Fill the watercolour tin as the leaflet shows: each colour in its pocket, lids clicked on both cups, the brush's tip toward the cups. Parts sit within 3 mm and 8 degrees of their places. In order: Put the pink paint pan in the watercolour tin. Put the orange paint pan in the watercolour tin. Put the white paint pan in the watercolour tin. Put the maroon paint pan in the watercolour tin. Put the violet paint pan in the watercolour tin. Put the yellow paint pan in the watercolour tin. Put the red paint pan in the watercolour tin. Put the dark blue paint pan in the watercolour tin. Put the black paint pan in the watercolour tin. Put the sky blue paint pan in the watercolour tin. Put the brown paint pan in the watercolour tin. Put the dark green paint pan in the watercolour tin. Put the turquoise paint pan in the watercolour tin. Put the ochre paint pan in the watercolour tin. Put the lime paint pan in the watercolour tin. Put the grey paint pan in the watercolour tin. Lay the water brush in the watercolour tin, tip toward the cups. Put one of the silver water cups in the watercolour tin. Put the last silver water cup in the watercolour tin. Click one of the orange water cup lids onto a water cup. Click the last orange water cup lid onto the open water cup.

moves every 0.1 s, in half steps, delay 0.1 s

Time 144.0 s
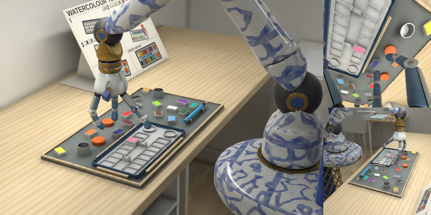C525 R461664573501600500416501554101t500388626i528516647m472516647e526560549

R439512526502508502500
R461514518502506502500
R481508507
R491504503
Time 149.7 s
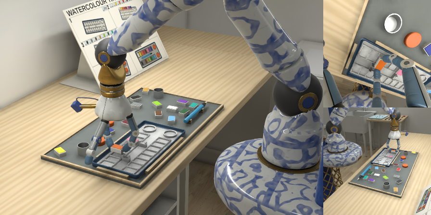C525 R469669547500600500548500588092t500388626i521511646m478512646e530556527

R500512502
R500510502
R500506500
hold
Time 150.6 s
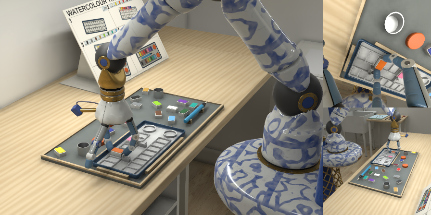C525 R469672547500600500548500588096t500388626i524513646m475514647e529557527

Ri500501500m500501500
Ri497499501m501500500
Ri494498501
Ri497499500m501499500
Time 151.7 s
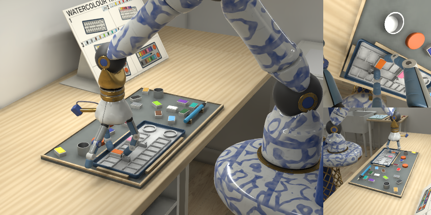C525 R469672547500600500548500588096t500388626i524514647m475514647e529557527

R512456524500514500500
R524472549500528500500
R536486577500544500500
R547496595500556500500
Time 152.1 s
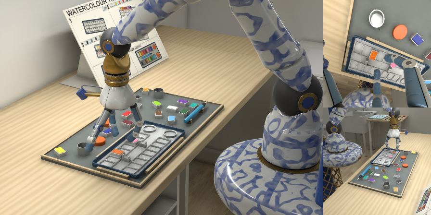C525 R474664557500600500564500577096t500388626i524514647m475514647e535553530

R552500604500560500500
R551500606500560500500
R551500608500562498500
R551500608500562498500
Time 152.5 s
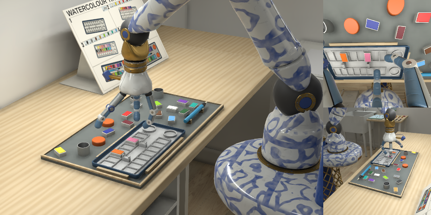C525 R484664579500600499591501542096t500388626i524514647m475514647e535553537

R551500606500562498500
R551500606502560500500
R551500606502562500500
R550500603502560500500
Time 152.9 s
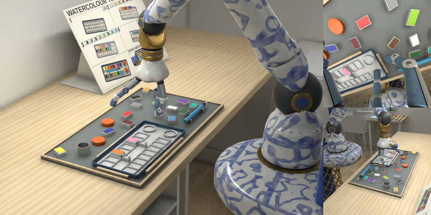C525 R494664599500600500600500504096t500388626i524514647m475514647e533555542

R545502595502554498500
R540506579500546498500
R529512557500534500500
R518514537502522500500
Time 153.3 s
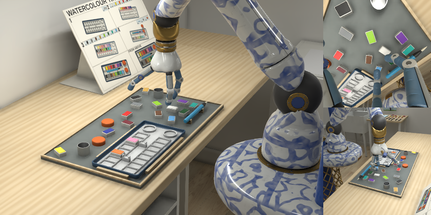C525 R502665617500600499595499468096t500388626i524514647m475514647e528559552

R509508520502510500500
R503502509502504500500
hold
hold
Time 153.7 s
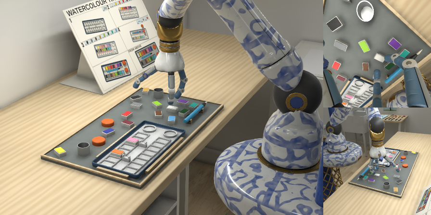C525 R504666621500600500592500461096t500388626i524514647m475514647e527562555

hold
hold
R498510500500498500500
R496522501
R498530502500498500500
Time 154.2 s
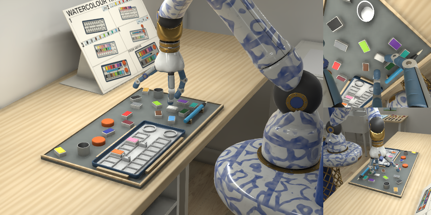C525 R504667621500600500592500461096t500388626i524514647m475514647e526562555

R498530502500498500500
R500522500500498500500
R500514500
hold
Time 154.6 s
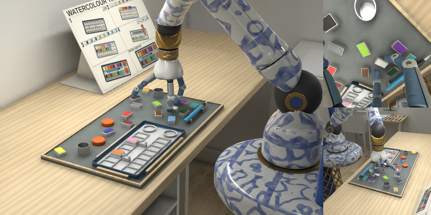C525 R503673621500600500593500462096t500388626i524514647m475514647e524565557

R500502500
hold
hold
Ri491494500m509495500
hold
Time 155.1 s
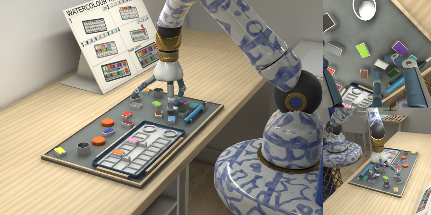C525 R503674621500600500593500462096t500388626i524514647m476514647e524565557

Rm508496500
Rm504498500
Ri497499499m503499500
Ri496499499m505498499
Ri494499498m506497498
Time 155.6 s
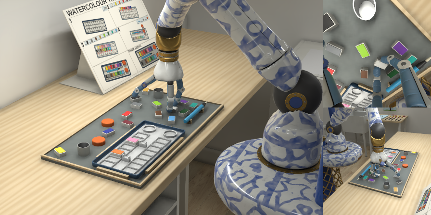C525 R503674621500600500593500462084t500388626i517509647m483509647e524565557

Ri493498497m508497497
Ri492498497
Ri491498496m509498496
hold
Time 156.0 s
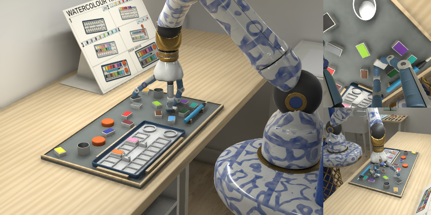C525 R503674621500600500593500462082t500388626i516508647m484508647e524565557

hold
R500476500
R496454499500496500500
R475450494500480500500
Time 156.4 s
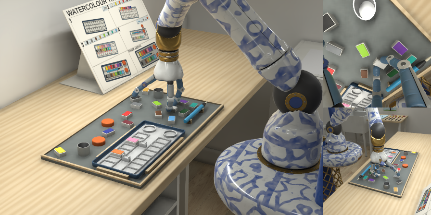C525 R503671621500600500593500463082t500388626i516508647m485507647e525563556

R447460487500460500500
R424482483500446500500
R420500483500440500500
R435514487500450500500
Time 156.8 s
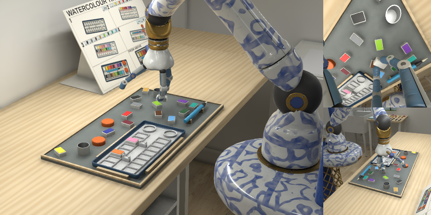C525 R494664619500600500599500487082t500388626i516508647m485507647e525562554

R457518491500468500500
R477528494500484500500
R490534496500492502500
R498532500500498502500
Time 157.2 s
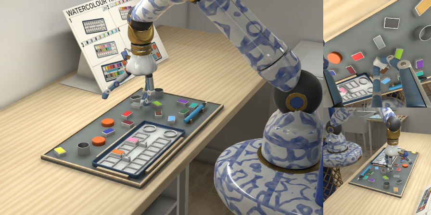C525 R484668616501600500599499513082t500388626i516508647m485507647e521567555

R500522500
R500514500
R502508500
hold
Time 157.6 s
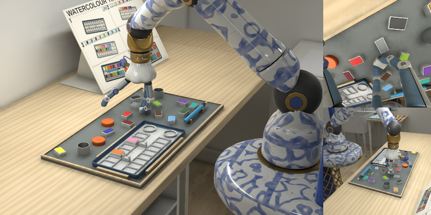C525 R483674616500600500599500514082t500388626i516508647m485507647e519569557

hold
hold
Ri508505499m493504499
hold
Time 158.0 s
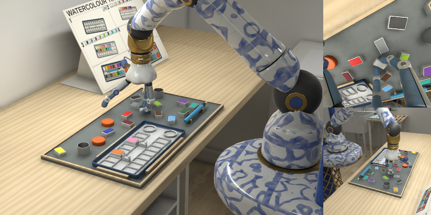C525 R483674616500600500599500514082t500388626i516508647m485507647e519569557

Ri507504498m493504498
Ri510506500m491506500
Ri506504501m492506501
Rm495504502
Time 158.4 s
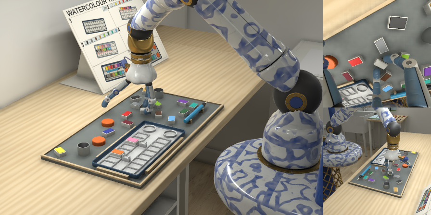C525 R483674616500600500599500514097t500388626i526514645m475513645e519569557

hold
hold
hold
R500476500
R500454500500498500500
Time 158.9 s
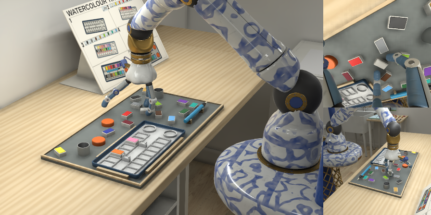C525 R483674616500600500599500514102t500388626i528516646m472516647e520568556

R502450498500482500500
R503460496500464500500
R503478496500446500500
R505492495498432500500
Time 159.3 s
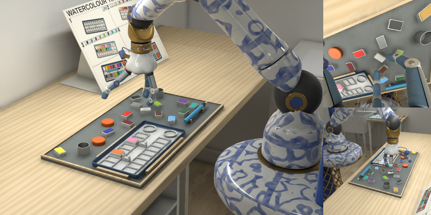C525 R484664616500600500595500531102t500388626i528516646m472516647e524564556

R505498497498426500500
R505500495500424500500
R505500495500424500500
R507500495500426500500
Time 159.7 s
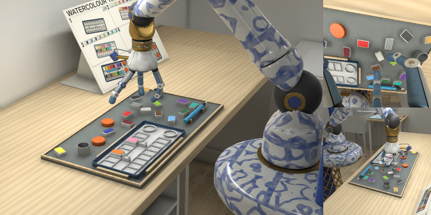C525 R485664615500600500566500575102t500388626i528516646m472516647e528561558

R507500495500426500500
R505500495500426500500
R505502495500432498500
R503508496500444498500
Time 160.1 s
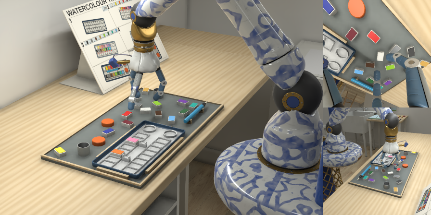C525 R486664614500600500518500598102t500388626i528516646m472516647e532560560

R502512498498460500500
R502512498498472500500
R502508500500486500500
R500504498
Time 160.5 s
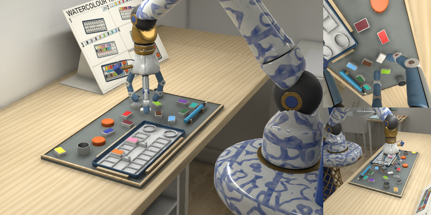C525 R486666613500600500492500600102t500388626i528516646m472516647e532560562

hold
R500500500
hold
hold
R500510500500498500500
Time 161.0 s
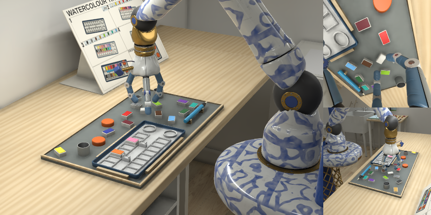C525 R486667613500600500490500599102t500388626i528516646m472516647e532560562

R500522500
R500530502
R500530502
R500522500
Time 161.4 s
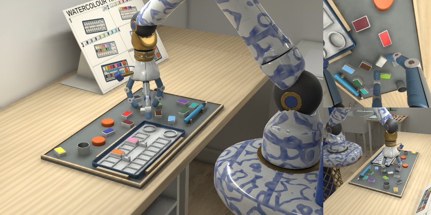C525 R486671613500600500489500599102t500388626i528516646m472516647e531561563

R500514500
hold
hold
hold
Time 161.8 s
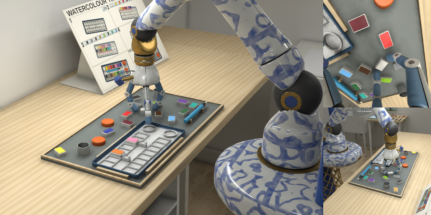C525 R486674613500600500489500599102t500388626i528516646m472516647e529563564

hold
Ri493496501m507497500
hold
Ri494497500
hold
Ri497499499m503498499
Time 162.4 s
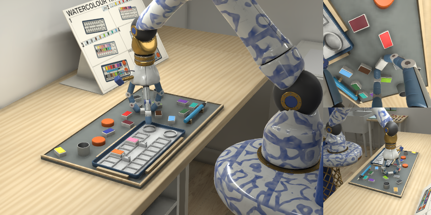C525 R486674613500600500489500599094t500388626i523513647m477513647e529563564

Ri495499499m504497499
Ri494498498m506496498
Ri493498498m507497498
Rm508499497
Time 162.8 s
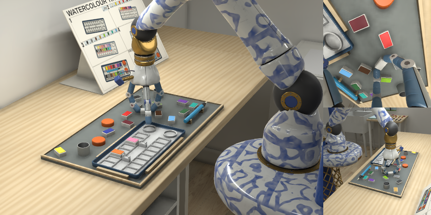C525 R486674613500600500489500599092t500388626i522512647m477511647e529563564

Ri493499498m508500497
hold
hold
R500476500
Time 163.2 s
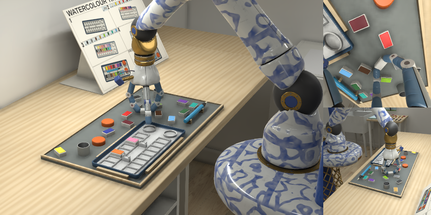C525 R486674613500600500489500599092t500388626i522512647m478511646e529563564

R499454496
R494450475500504500500
R484460449500510500500
R475476419500516500500
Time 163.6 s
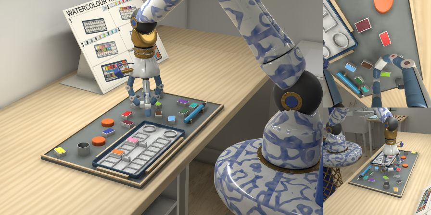C525 R485666610500600500491500600092t500388626i522512647m478511646e533558558

R470490398500520500500
R466498389500522500500
R466500389498524500500
R466500389498524500500e495494444
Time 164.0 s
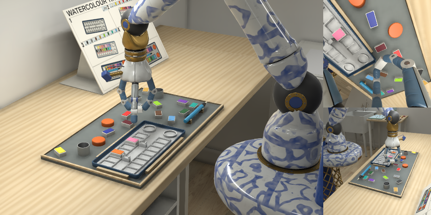C525 R479664589500600501506499600092t500388626i522512647m478511646e533555547

R468500389498522500500
R466500387500522500500
R466500389500522500500
R466500389500522500500
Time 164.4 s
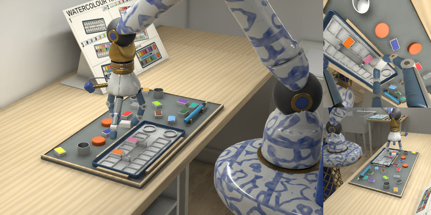C525 R472664566500600501522499597092t500388626i522512647m478511646e532554536

R467500391498522500500
R470506402498520502500
R474514415500516502500
R482522438500512500500
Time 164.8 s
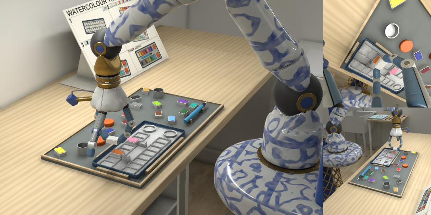C525 R466664546500600500535500594092t500388626i522512647m478511646e531555529

R488522462498508500500
R493516481
hold
hold
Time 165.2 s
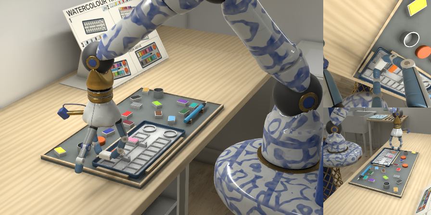C525 R463669536500600500541500591092t500388626i522512647m478511646e528558524

hold
R500500500
hold
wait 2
R502502500500502500500
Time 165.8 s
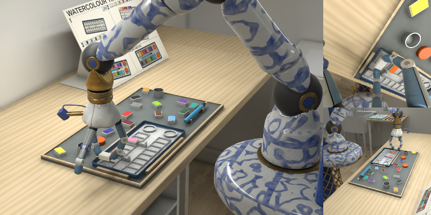C525 R463669536500600500541500591092t500388626i522512647m478511646e528558524

R502506498500504500500
R502510498500506500500
R502512498
R500510500
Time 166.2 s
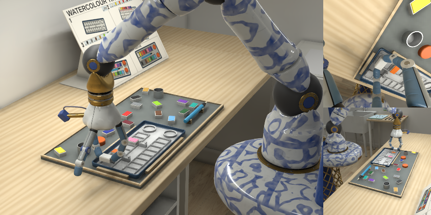C525 R464670536500600500544500590092t500388626i522512647m478511646e528558524

R500508500
R500506500
R500504500
hold
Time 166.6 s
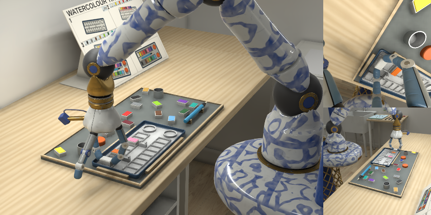C525 R464672536500600500544500590092t500388626i522512647m478511646e527559524

hold
Ri502501500m497502500
Ri503502500m494504500
Ri504502500m492505500
Rm495503500
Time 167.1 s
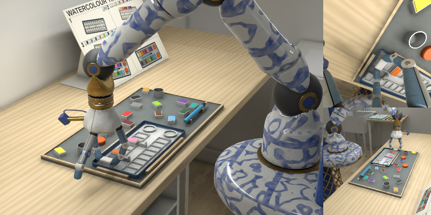C525 R464672536500600500544500590095t500388626i524513647m476513646e527559524

Ri500501500m501500500
Ri499500500
Rm504498500
Rm502499500
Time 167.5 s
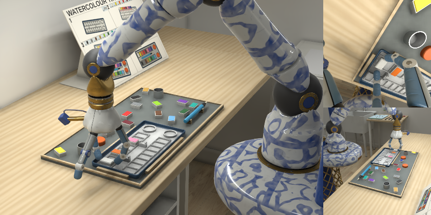C525 R464672536500600500544500590098t500388626i525514647m474515646e527559524

hold
hold
R500476500
R501456504500498500500
R507456521502484500500
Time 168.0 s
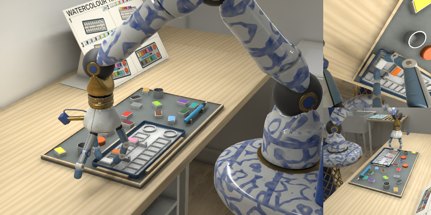C525 R464671536500600500544500590097t500388626i524514647m475514646e528559524

R511472544500468500500
R517486570500450500500
R520494588500436500500
R523500595500428498500
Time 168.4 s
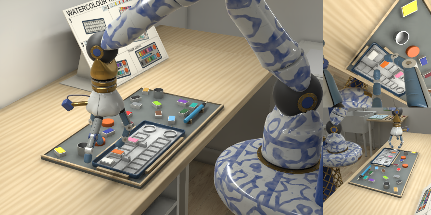C525 R466664547500600500518500598096t500388626i524514647m475514646e532555532

R522500599500428498500
R522500599500430500500
R525500597500428500500
R525500597500428500500
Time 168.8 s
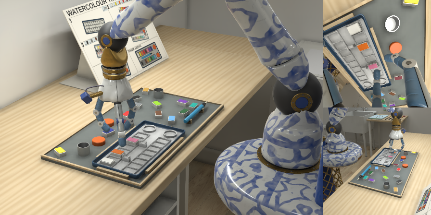C525 R470664565500600500473500596096t500388626i524514647m475514646e533554540

R523500595500430500500
R520504586500436500500
R517508572502446498500
R514512553502462498500
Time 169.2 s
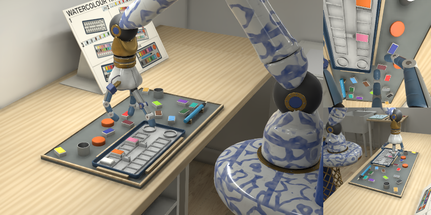C525 R475664584500600499430500572096t500388626i524514647m475514646e534555551

R509512534500474500500
R503508517500486500500
R501504506
hold
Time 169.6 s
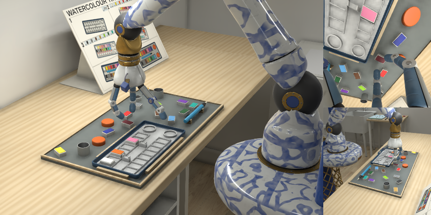C525 R476666592500600499417500555096t500388626i524514647m475514646e533557556

hold
R500510502
R498522502
R496528501
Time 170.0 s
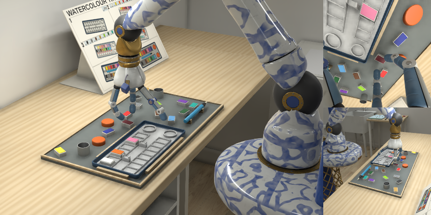C525 R476669593500600500417500555096t500388626i524514647m475514646e532558557

R498528500
R500524500
R500514500
R500506500
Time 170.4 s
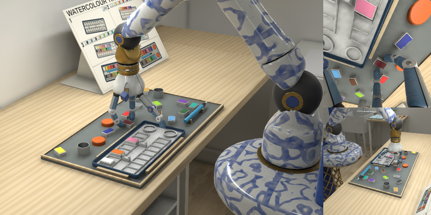C525 R476673593500600500417500555096t500388626i524514647m475514646e530560558

hold
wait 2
Ri491495500m509495501
R500500500500498500500
Ri492496500m509496500
